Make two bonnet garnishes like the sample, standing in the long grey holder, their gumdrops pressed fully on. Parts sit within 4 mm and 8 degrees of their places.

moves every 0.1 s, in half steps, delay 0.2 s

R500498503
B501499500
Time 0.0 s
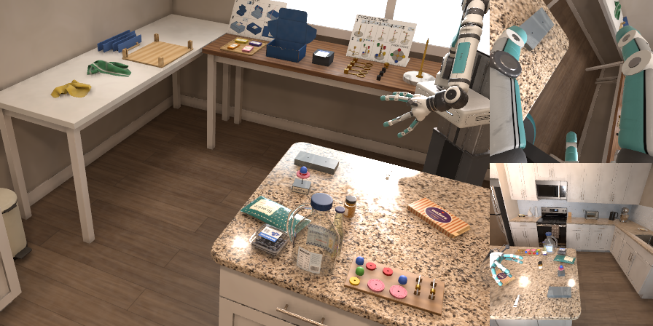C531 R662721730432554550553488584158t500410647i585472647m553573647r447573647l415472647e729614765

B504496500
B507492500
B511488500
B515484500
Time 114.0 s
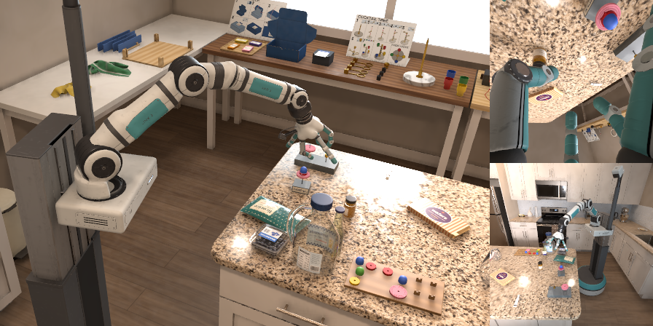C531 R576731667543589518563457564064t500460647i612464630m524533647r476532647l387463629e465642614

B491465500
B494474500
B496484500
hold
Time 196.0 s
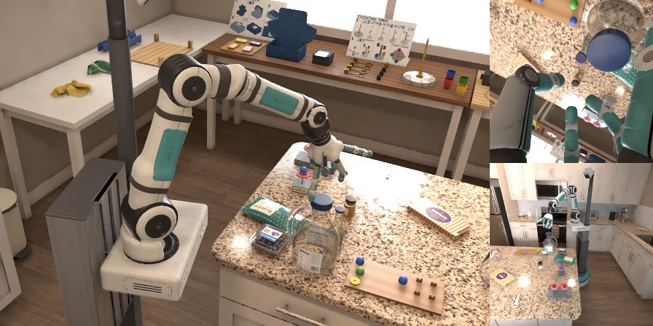C531 R581706588540589520451503587041t500472646i613463629m517523646r484523646l387463629e471610530

B533488500
B527490501
B521492500
B514495500
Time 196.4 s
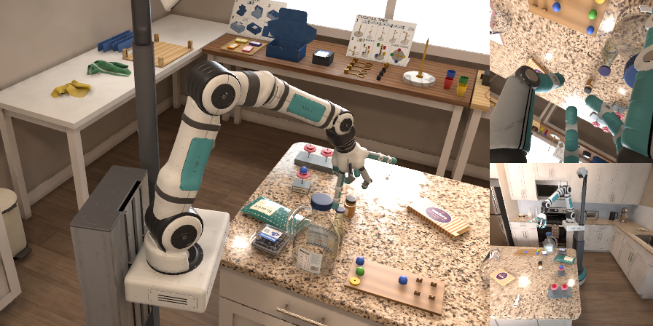C531 R596706580540589520451503587041t500472646i613463629m517523646r484523646l387463629e487610521

B507498500
hold
hold
hold
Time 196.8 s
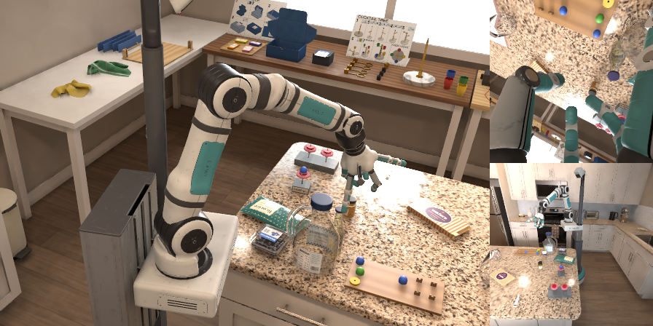C531 R600706577540589520451503587041t500472646i613463629m517523646r484523646l387463629e493610517

hold
hold
hold
hold
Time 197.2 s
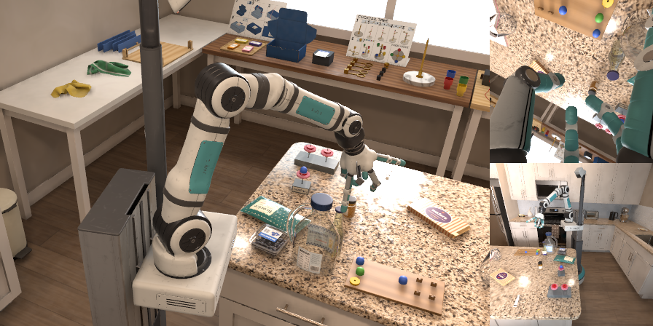C531 R600706577540589520451503587041t500472646i613463629m517523646r484523646l387463629e493610518

R498500500
R508514502496492499500
R519532506492484498500
R532558511488476497500
R540578515484470498500
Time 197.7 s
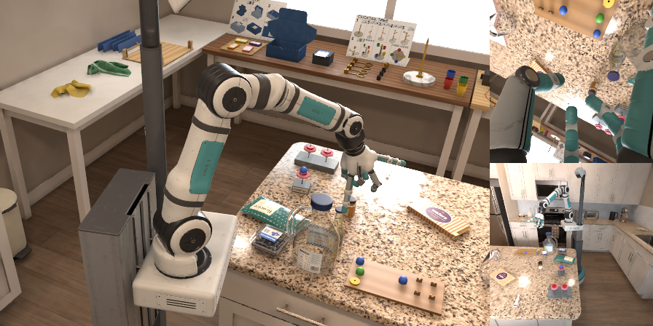C531 R601707577540589520449504586041t500472646i613463629m517523646r484523646l387463629e495611518

R542592516479466501500
R540602513478464507500
R533606509478466514500
R525608506479468520500
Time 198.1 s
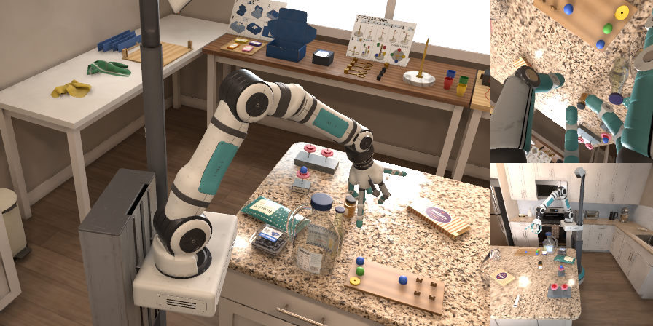C531 R610727581535592516429515569041t500472646i613463629m517523646r484523646l387463629e513621528

R516608504480470524500
R508608502482472527500
R502600498486476524500
R498594498490482518500
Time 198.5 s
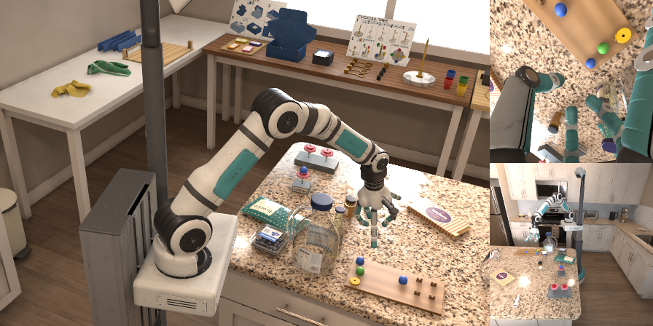C531 R615748583519598508414512550041t500472646i613463629m517523646r484523646l387463629e527633535

R495586497493488513500
R493578496496492509500
R495558497499496506500
R496540499
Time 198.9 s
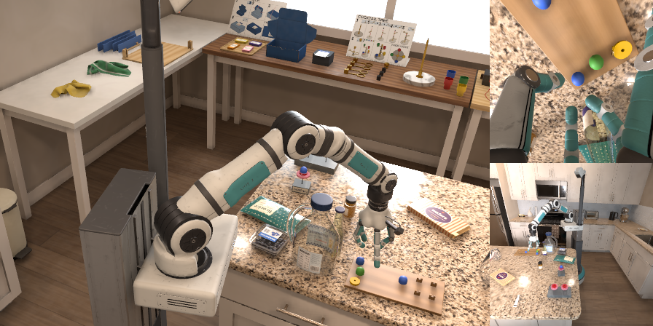C531 R615770583503600501407502536041t500472646i613463629m517523646r484523646l387463629e538650541

R496520499
hold
hold
hold
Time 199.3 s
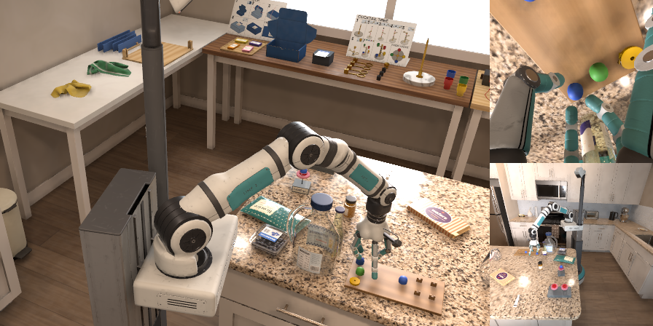C531 R615780582500600500406500535041t500472646i613463629m517523646r484523646l387463629e542657543

R488502506t500501500m499499500r500499500
R478508514t500502499m499498499r501498499l501500501
R476518515t500506498i497501502m497496498r503496498l504501504
R484526509t500501500i500501500m500499500r500499500l500501500
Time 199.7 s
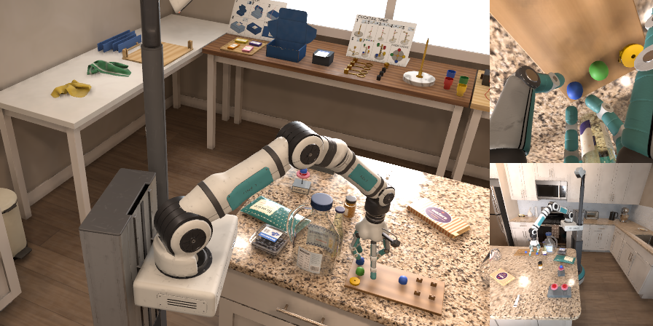C531 R613781583500600500406500535040t500472646i613463629m516523646r484523646l387463629e541657543

R491528502t500502499i499501501m499498499r501498499l501500501
R496522499t500497501i502500498m501501501r499501501l498500498
R498510500t500498501l497499497
Rm501501501
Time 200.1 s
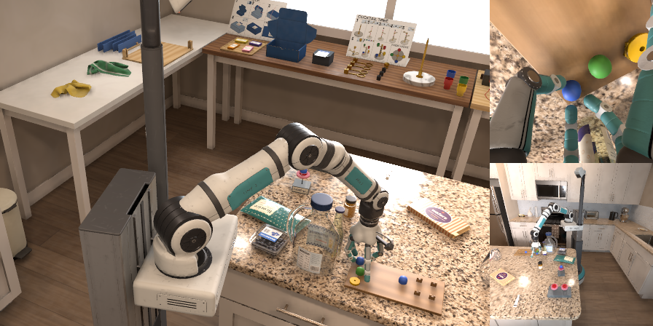C531 R611786585500600500406500535034t500475645i612464630m515521645r485521645l390464632e541659545

Rl497499497
R497498497
Rt500501500m499500500l498499498
Rt500505500m497497500r503497500
Rt500508500m495494500r505494500
Rt500511500m494491500r506491500
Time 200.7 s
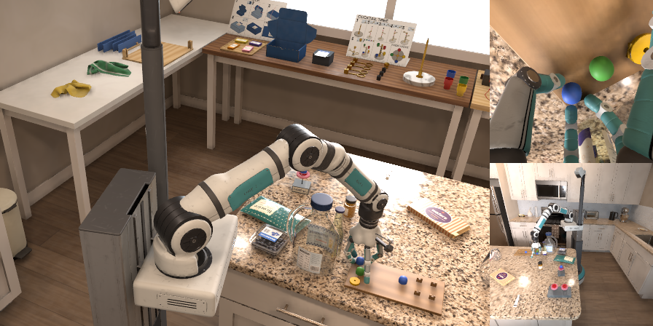C531 R611788585500600500406500535037t500474646i613464629m516522646r484521646l388464631e542660545

Rr505493500
Rt500503498i499500501m499498498r501498498l501500500
Rt500505495i497501503m497496496r503497496l503501503
Ri494501505l507502506
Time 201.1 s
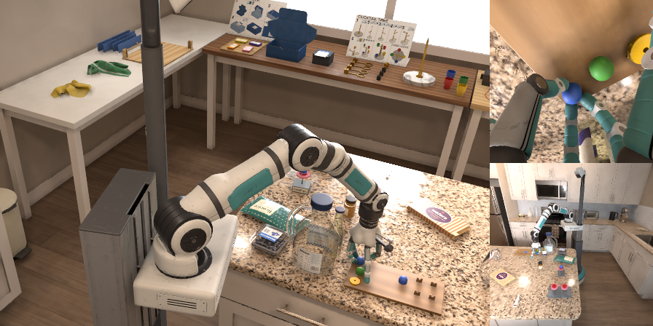C531 R611787585500600500406500535023t500481648i613464629m512517648r488516648l388464630e542660545

Rt500508497i494502505m496494498r504495498l507502506
Rt500507498i494502505r503495499l507502505
Ri494502505l505502504
Ri494502504m496494497l504501503
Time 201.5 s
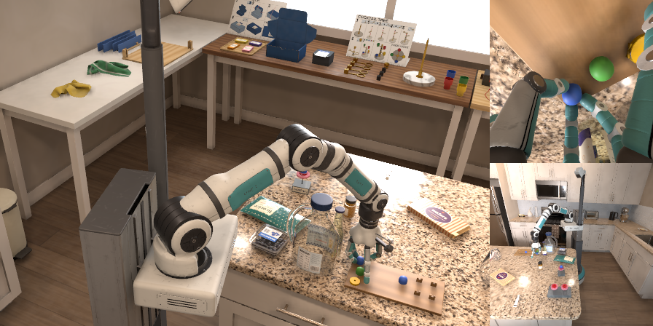C531 R611788585500600500406500535022t500482646i607465633m511516646r489516646l395466636e542660545

Ri494502504l505502503
R498494498i494502504l502501501
R505480497i493502504
R512462494i494502504r504496497l503501502
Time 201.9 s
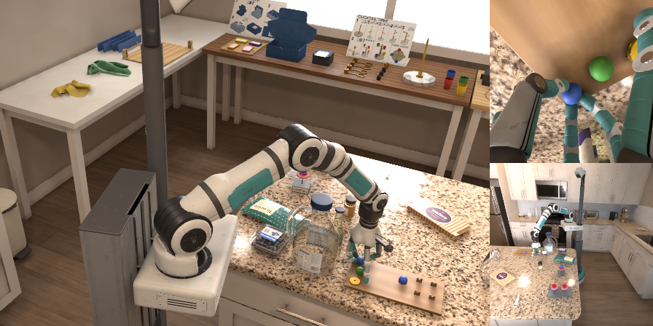C531 R611788585500600500406500535022t500482647i601467638m511516647r489515647l401468641e542660545

R518448494500500498500i494502504l505502503
R520436492i495502503
R521424497501500496500t500506497i495502503m497495497r503497498l502501501
R522414503504502493500t500505498i499500500m498496498r502497499
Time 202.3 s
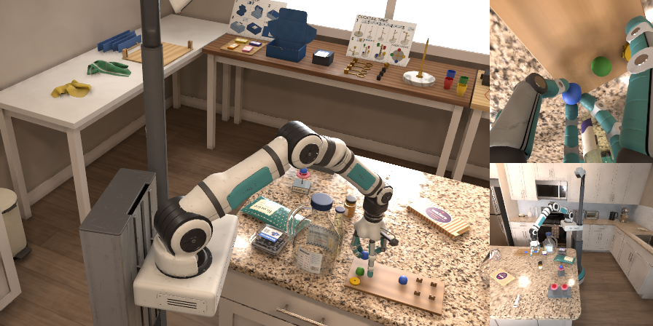C531 R614779585501600500406500535022t500481647i594470643m511516647r489515646l404469642e541657544

R522402511507502487500i502499499
R521392517508504483500i504498498l499499499
R516386520508504481500i504499498r502497498
R512384519510504482500
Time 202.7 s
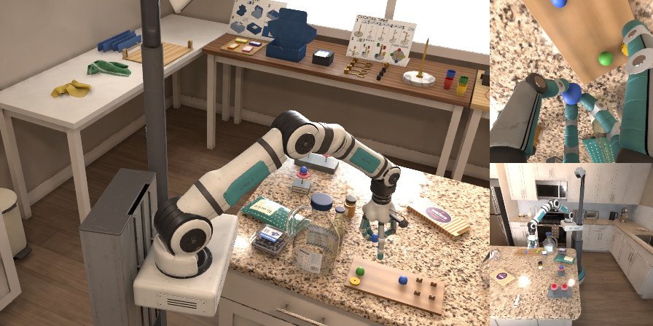C531 R620760586508600504407506536022t500481647i592470644m512516647r489516647l405470643e537648541

R507384516510504482500
R499384514510506482500i501499499l499500499
R491382512513506480500
R484384509513506480500
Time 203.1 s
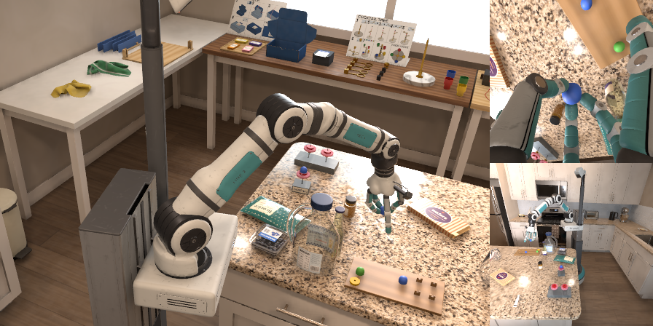C531 R623735591522597511410516540022t500481647i595469642m512516647r489516646l405469642e528636537

R476392505512506484500
R475406502511506486500
R480430499509504490500
R482454498506502493500
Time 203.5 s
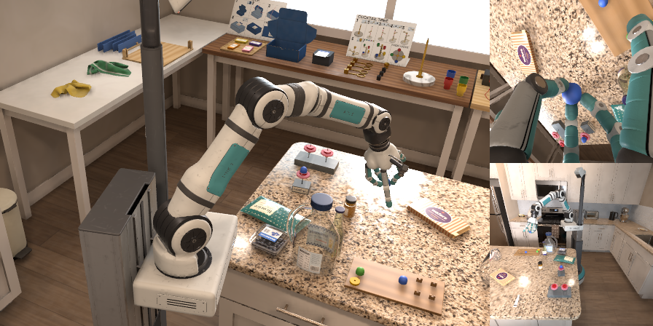C531 R619711593535592518414524546022t500481647i596468641m512516647r489516646l404469641e516623532

R490478498
R494492499
hold
hold
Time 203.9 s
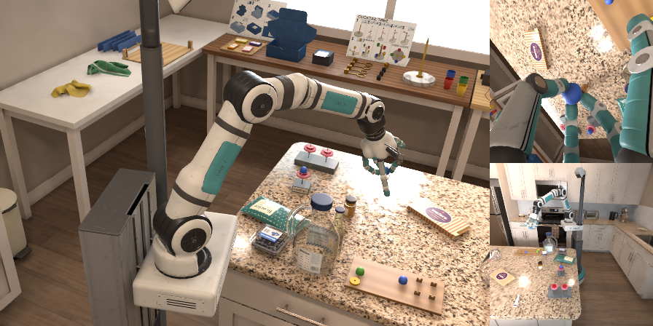C531 R617703593540589521416526548022t500481647i596468641m512516647r489516646l404469641e509618528

hold
B495501500
R498496498 B485503500
B475506500
B465508499
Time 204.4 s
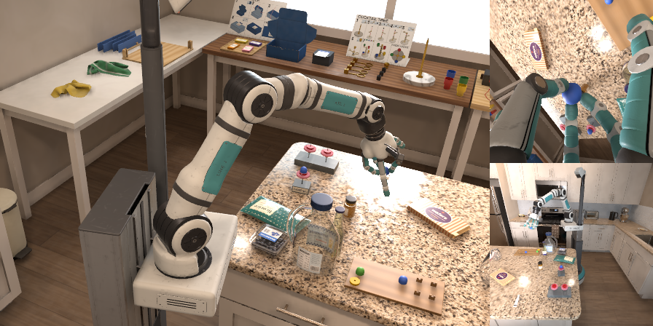C531 R617703593539590521416525548022t500481647i596468641m512516647r489516646l404469641e508618528

B456510499
B449511499
B443513500
B439514500
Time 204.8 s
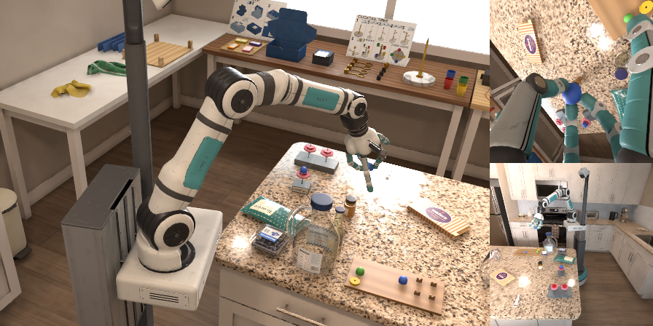C531 R603703599539590521416526548022t500481647i596468641m512516647r489516646l404469641e494618534

B436514499
B435514499
B435515499
B437514499
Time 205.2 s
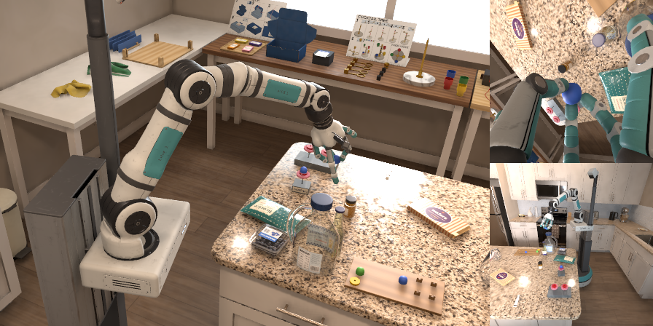C531 R578703609539590521416526549022t500481647i596468641m512516647r489516646l404469641e470618544

B440513499
B446512500
B453511500
B461509499
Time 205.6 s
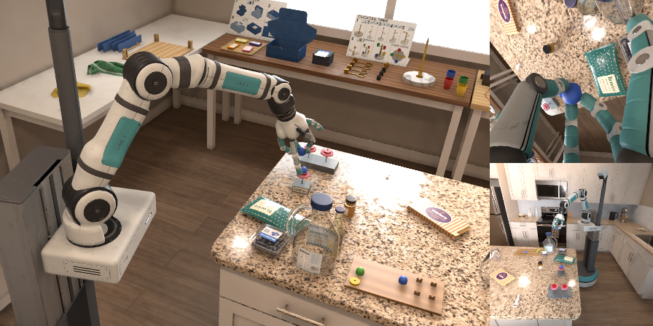C531 R552703619540590520417526549022t500481647i596468641m512516647r489516646l404469641e444618554

B469507499
B479505500
B490502500
B498502500
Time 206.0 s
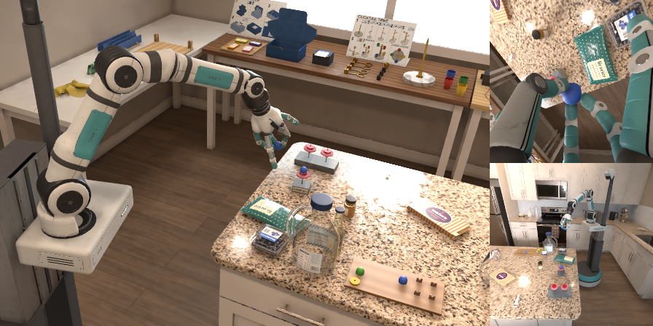C531 R535702626540589520417526549022t500481647i596468641m512516647r489516646l404469641e427618561

B503508500
B505517500
B506525500
R497500505500500500500 B507533500
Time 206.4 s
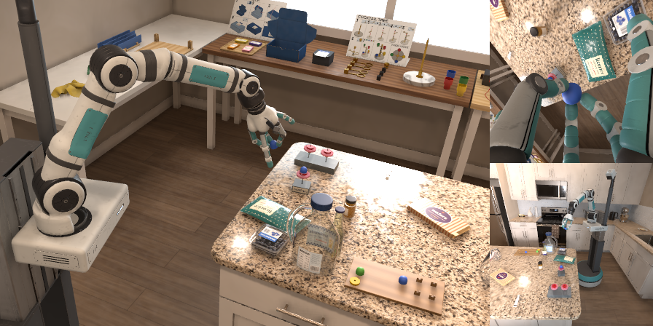C531 R533702627540589521417526549022t500481647i596468641m512516647r489516646l404469641e425618563

B508540500
B510546499
B512552499
B513557500
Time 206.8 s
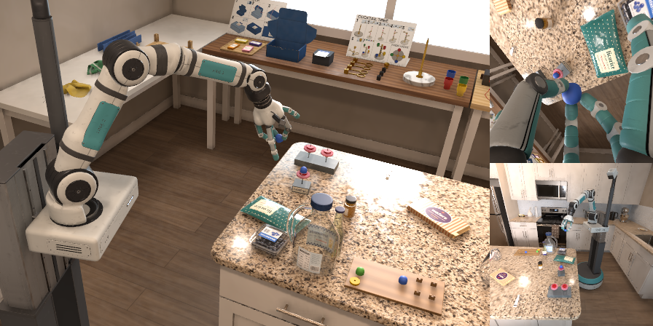C531 R539703641540589521417525549022t500481647i596468641m512516647r489516646l404469641e430618577

B514561500
B514564500
B515566499
B515567499
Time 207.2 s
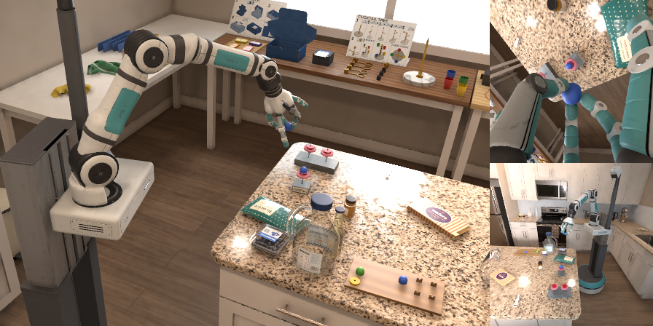C531 R549703664540590521417525549022t500481647i596468641m512516647r489516646l404469641e440618600

B515567500
B515566500
B515564500
B514561500
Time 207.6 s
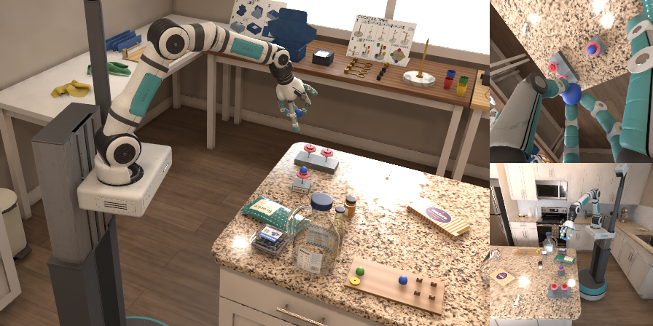C531 R560703691540590520417525549022t500481647i596468641m512516647r489516646l404469641e451618627

B513557500
Ri501500500m497496497r501498499l499500500 B512552499
B511547499
B509540500
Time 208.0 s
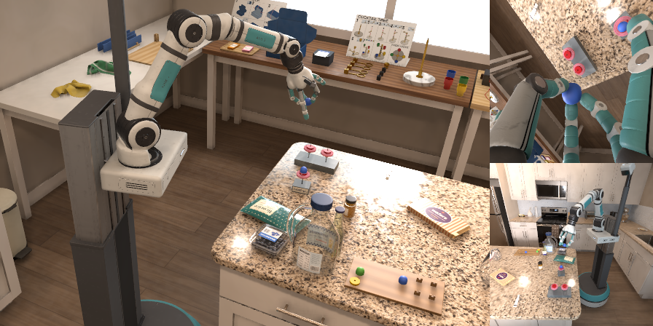C531 R571703717540590520417525549022t500481647i596468641m512516647r489516646l404469641e462618652

B507533500
B506525500
B504517500
Rt500506497i499501501m497495498r502497499l501500501 B502509500
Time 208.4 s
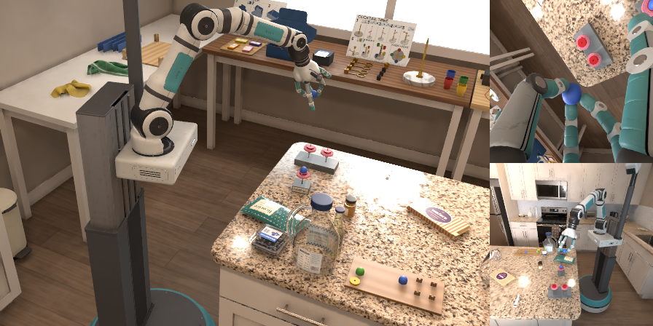C531 R579703734540590520417525549023t500481647i597468641m511516646r488516647l403469641e469618669

Rl502500501
hold
Rr503496498l501500500
Rl501501500
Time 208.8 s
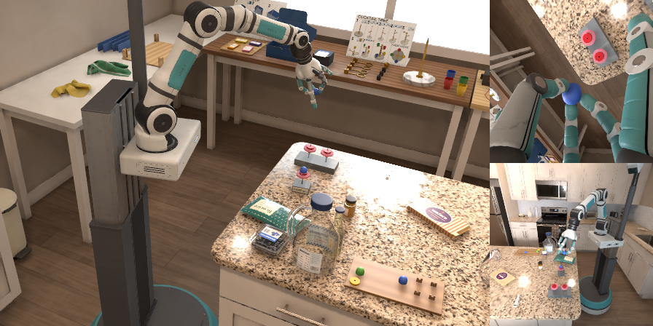C531 R580703738540590520417525549023t500482647i597469642m511517647r488516647l403469642e471618674

hold
Rl502501501
hold
hold
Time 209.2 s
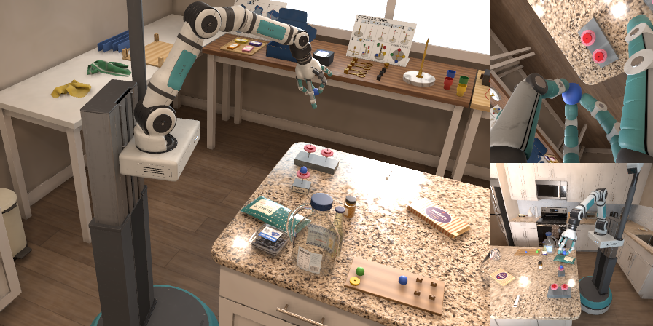C531 R580703738540590520417525549022t500482647i596469642m511517647r488516647l406470642e471618674

R503516505500502502500
R510538512501504504500
R516566522498506510500
R519584527497508516500
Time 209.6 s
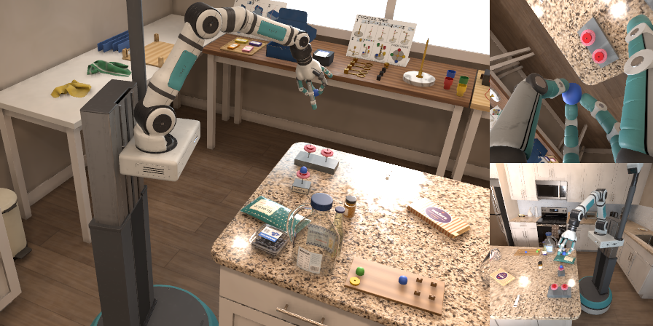C531 R581705739539590520417525550022t500482647i596469642m511517647r488516647l407470643e472619675

R518600528493508523500
R513608523488508528500
R503612517485508532500
R494608511485506534500
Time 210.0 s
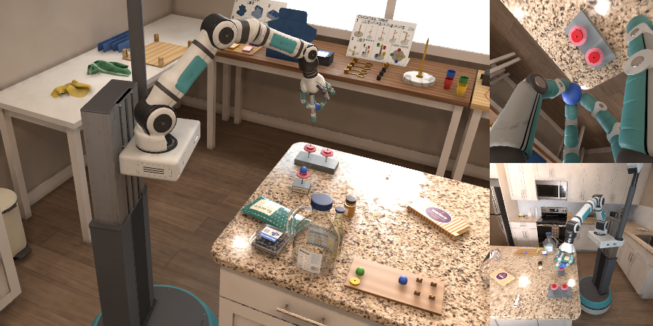C531 R585725745526595514417515554022t500482647i596469642m511517647r488516647l407470643e484630683

R489598504487504530500
R488588499489502522500
R490566498496502511500
R494544499499502504500
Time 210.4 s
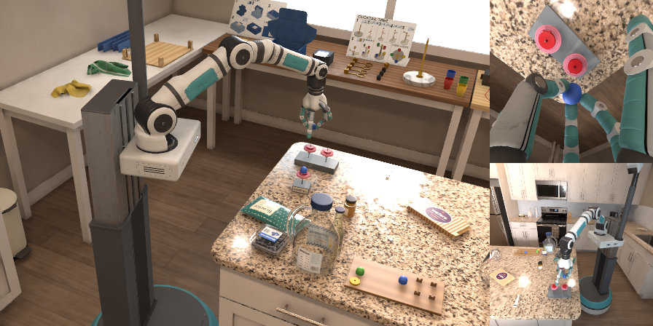C531 R584749747504600502418502557022t500482647i596469642m511516647r488516647l407470643e498651692

R497518497500500500500
R497504497
hold
hold
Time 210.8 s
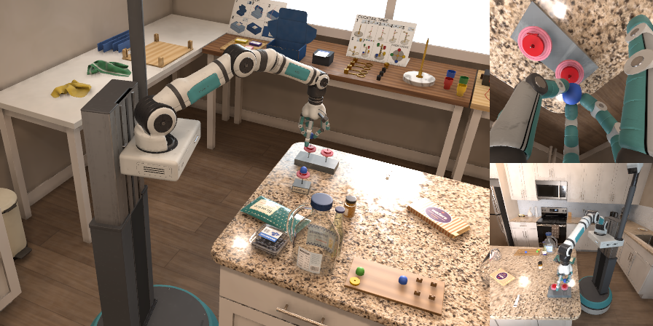C531 R583757747500600500418500557022t500482647i596469642m511516647r488516647l407470643e502659694

R500514500
R504530499
R504534499
R502526498
R497514497
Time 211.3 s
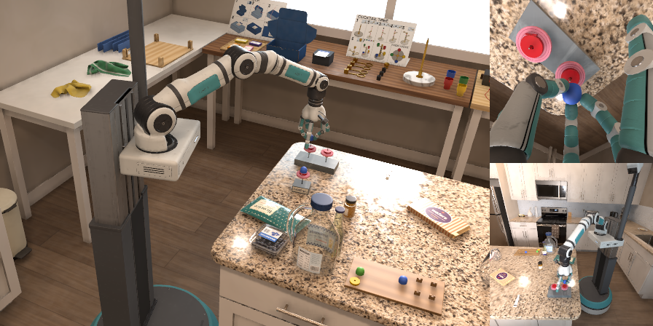C531 R584761747500600500418500557022t500482647i596469642m511516647r488516647l407470643e503662695

hold
hold
R497502497
R498508498
